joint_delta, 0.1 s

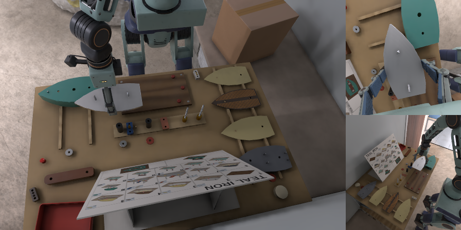R joints 12 28 -25 119 19 36 40, 378 -232 100, 0 -1 -100, -100 0 0, 106. Torso joints 383. Base. Camera 795 -154 747, -43 16 -89, 20 98 7

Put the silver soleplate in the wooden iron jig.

R443463499574496464545490
